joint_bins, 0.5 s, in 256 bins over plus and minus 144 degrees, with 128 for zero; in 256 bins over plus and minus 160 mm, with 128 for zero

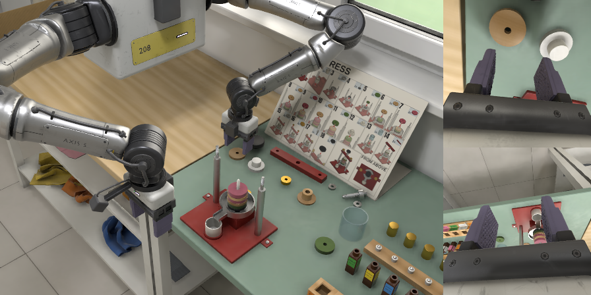R joints 111 61 -124 112 94 -72 -43, 471 -341 247, 0 0 -100, -100 0 0, 60. L joints 83 26 -133 134 50 -64 -140, 258 121 65, 0 0 -100, 99 16 0, 54. Torso joints 374. Base. Camera 1068 -728 994, -56 54 -63, 68 73 2

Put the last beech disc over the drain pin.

128 128 128 128 128 128 128 164 128 127 122 128 122 131 118 147 128 128 128 128
